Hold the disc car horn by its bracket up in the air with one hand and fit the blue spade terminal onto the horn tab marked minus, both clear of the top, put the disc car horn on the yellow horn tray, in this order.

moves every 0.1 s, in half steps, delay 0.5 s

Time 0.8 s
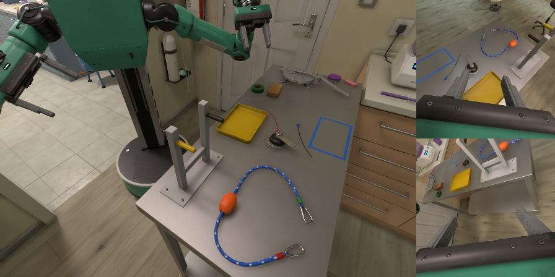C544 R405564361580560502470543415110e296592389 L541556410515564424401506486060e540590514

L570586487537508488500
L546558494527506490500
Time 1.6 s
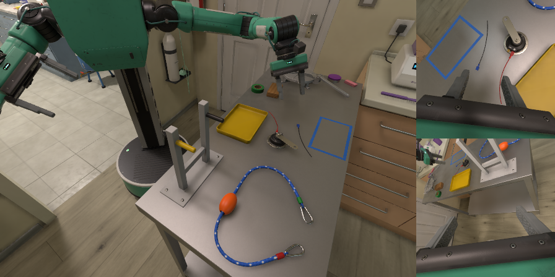C544 R405564361580560502470543415110e296592389 L574593401525588461404528501060e549565514

L525536498517506496500
L507514500
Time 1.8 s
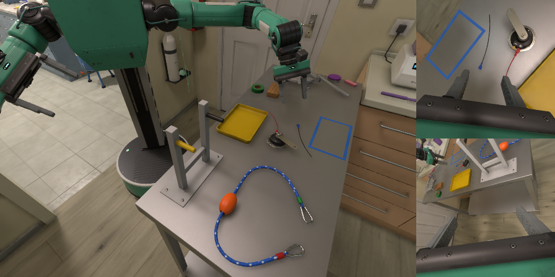C544 R405564361580560502470543415110e296592389 L577597401526590466404529504060e550552513

L498498504500502500500
L498494504
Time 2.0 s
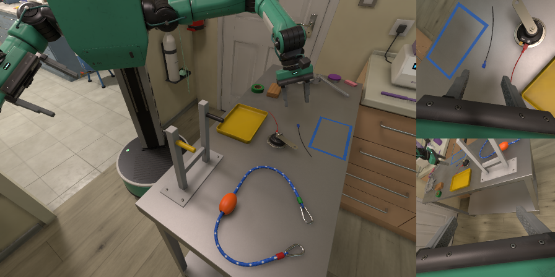C544 R404564362580560502470543415110e296592389 L581601401527592471405530508060e551534509

hold
hold
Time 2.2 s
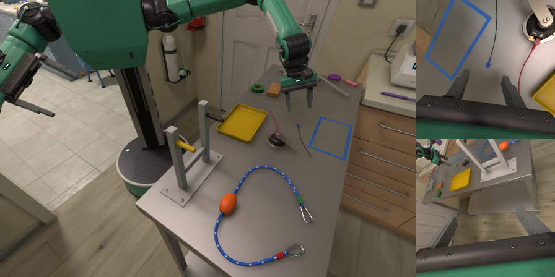C544 R404564361580560502470543415110e296592389 L585607400528594479406531514060e550525500

hold
L498496504
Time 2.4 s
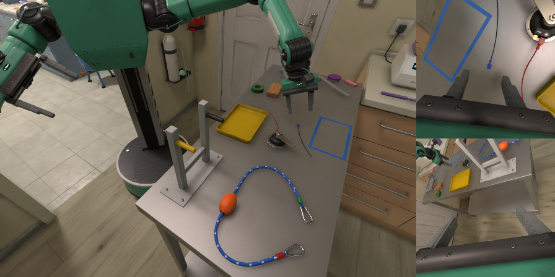C544 R405564361580560502470543415110e296592389 L585608400527594480406530514060e549524497

L496494505
L496494505
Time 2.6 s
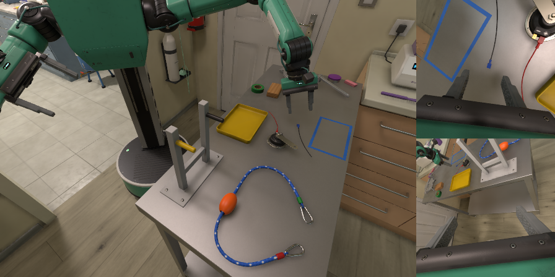C544 R404564362580560502470542415110e296592389 L585608400527594480406531515060e549524497

hold
hold
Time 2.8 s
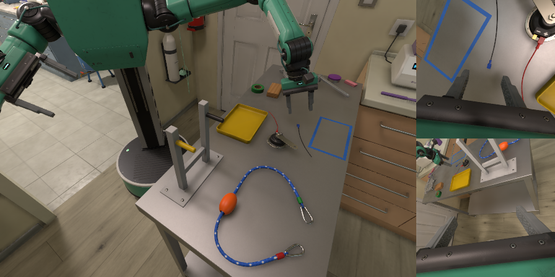C544 R404564361580560502470543415110e296592389 L585608400527594480406531515060e549524497

L502524503513502513466
L509550504525504529500
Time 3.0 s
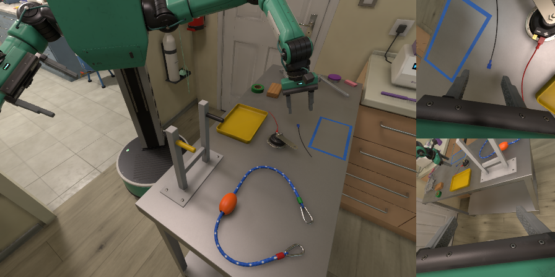C544 R404564361580560502470543415110e296592389 L585608400527594480406531515060e549524497

L513562499529506538500
L510556496525508536500
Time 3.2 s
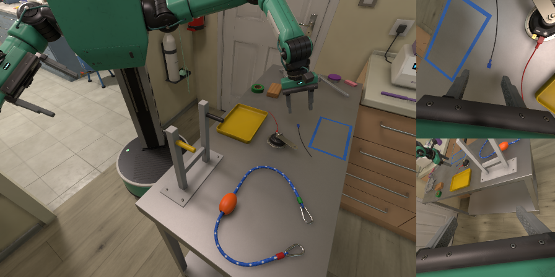C544 R404564361580560502470543415110e296592389 L585607400527594480406531515060e549524497

L502532499515506524500
L497508502505502508500
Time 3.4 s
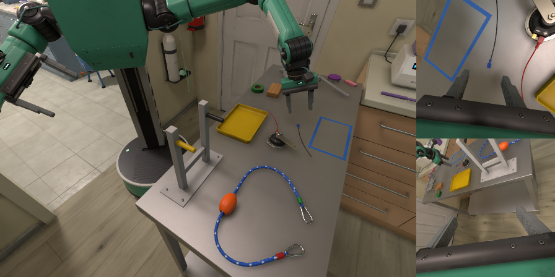C544 R404564361580560502470543415110e296592389 L585608400526594480406530515060e549524497

hold
hold
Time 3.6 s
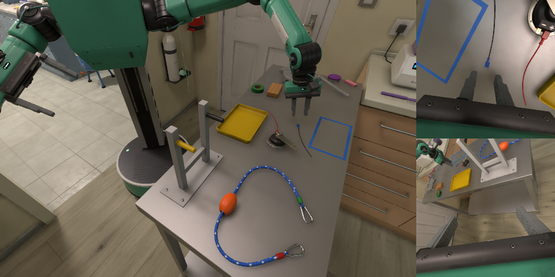C544 R404564361580560502470542415110e296592389 L587614400514599491403516519026e549523489

hold
hold
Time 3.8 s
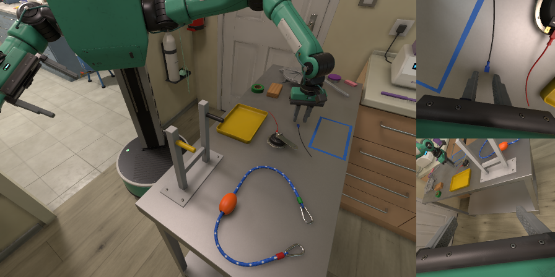C544 R405564361580560502470543415110e296592389 L588621399501600499403501523026e548525478

L498498501
L498498501
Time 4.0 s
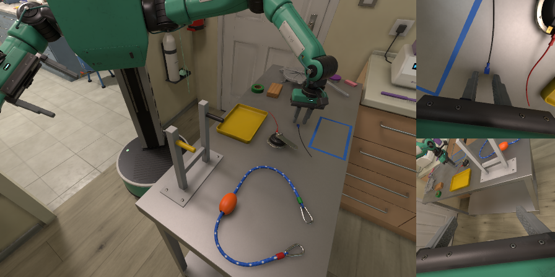C544 R405564361580560502470543415110e296592389 L588621399500600500403499523026e548527475

hold
hold
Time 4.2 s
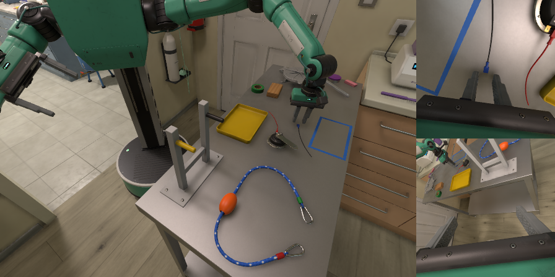C544 R404564362580560502470542415110e296592389 L587621400500600500403500523026e548527475

hold
L497498502
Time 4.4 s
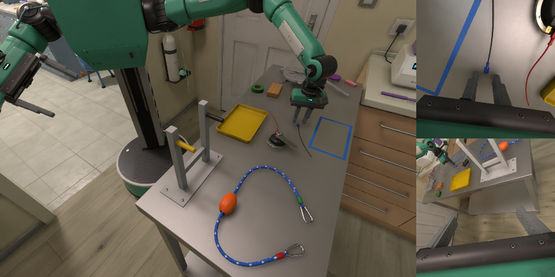C544 R404564361580560502470543415110e296592389 L588621399500600500403500523026e548527475

L496500500
L496504500
L496506500500498500500
L496506500
L497506499
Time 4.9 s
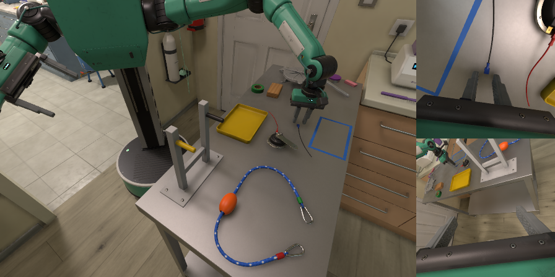C544 R404564361580560502470543415110e296592389 L588621399500600500403500523026e547527475

L497508499
L497508502e494498480
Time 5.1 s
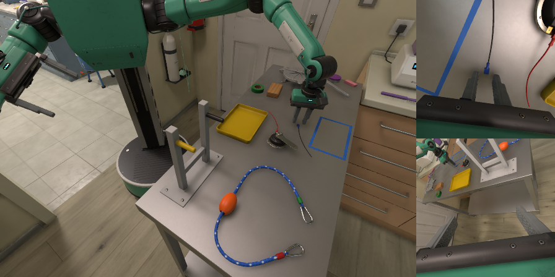C544 R404564361580560502470543415110e296592389 L588621399500600500403500523026e547527474

L497496502e500504493
Le500504500
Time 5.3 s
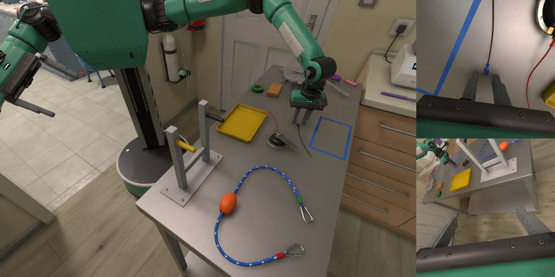C544 R404564361580560502470543415110e296592389 L587623399500600500403500523026e547527474

L499498503
hold
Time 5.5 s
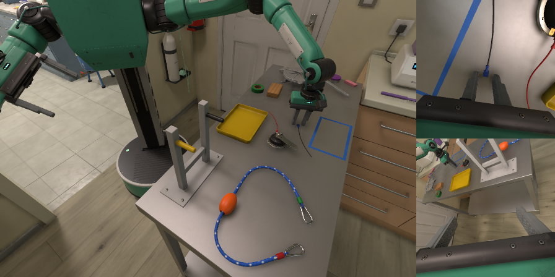C544 R404564361580560502470543415110e296592389 L587623399500600500402500522026e547528473

hold
hold
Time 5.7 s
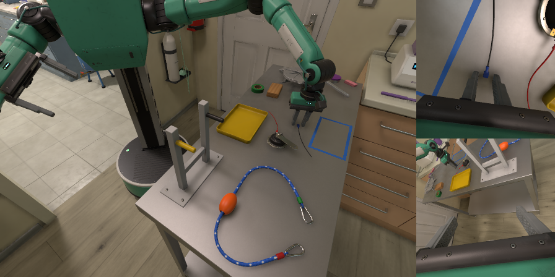C544 R404564362580560502470542415110e296592389 L587624399500600500402500522026e547527472

L497496502500500500474
hold
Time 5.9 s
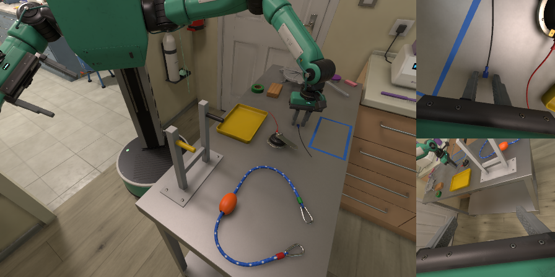C544 R404564361580560502470543415110e296592389 L587624399500600500402500522026e547528473

hold
hold
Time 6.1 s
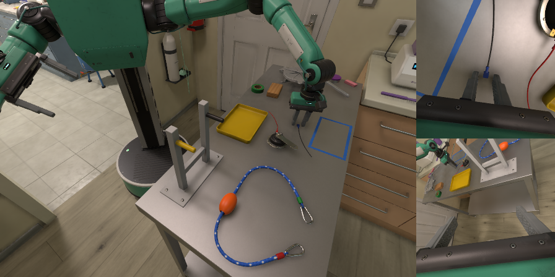C544 R404564361580560502470543415110e296592389 L587624399500600500403500522026e547527473

hold
hold
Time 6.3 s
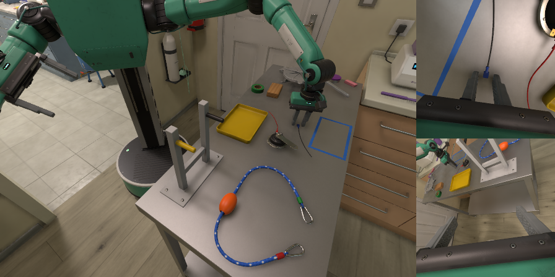C544 R404564361580560502470543415110e296592389 L587624399500600500403500522025e547527473

hold
hold
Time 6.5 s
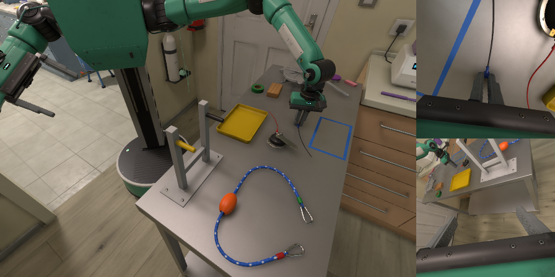C544 R404564361580560502470543415110e296592389 L587624399500600500403500522009e547527473

L497496502
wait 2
R515504516507504500460 L497466502
R534508535516506499460 L497432502
R555514553524510497460 L489396502497502499500
R569518563531512497460 L478380502498506501500
R575518569535514495470 L453380504497516502500e499466550
R576520570536514496500 L426392507492526503500
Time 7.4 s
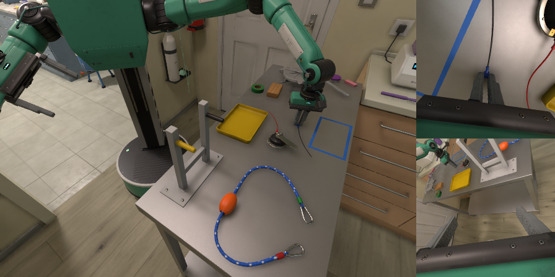C544 R404564361580560502470543415110e296592389 L587624399500600500403500522009e547527473

R576520570534514497500 L398414508489534505500
R575518569533512496500 L381434510486540509500
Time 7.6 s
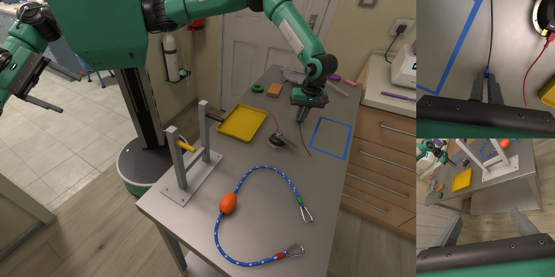C544 R408565364580559503468547418078e298593389 L587617399500600500403500522009e547525475

R575518569535512495500e573542518 L367456511486542509500
R576518568536514496500 L361470512488544510500
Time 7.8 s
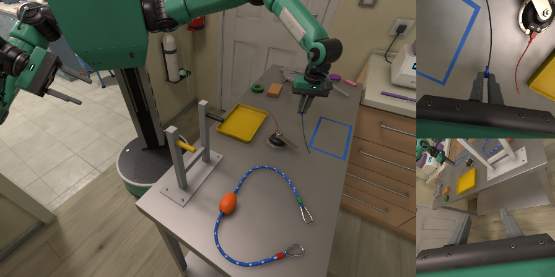C544 R415567371581558506465556425045e303595389 L585605399500600499403500524009e547520480

R576518568534514497500 L357480513487546513500
R575518566533514496500 L355488514487546513500
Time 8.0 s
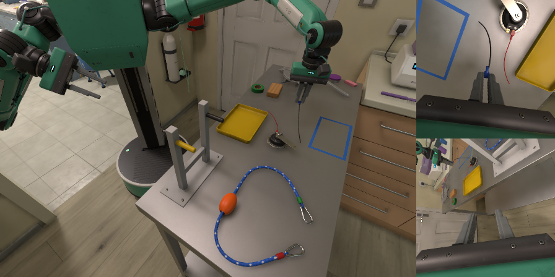C544 R424570378583556509463566435036e309599389 L578594399499600496405501533009e547518488

R575520566533514496500 L354496517488544515500e505528516
R573518563531512497500 L353502518490544514500e503516501
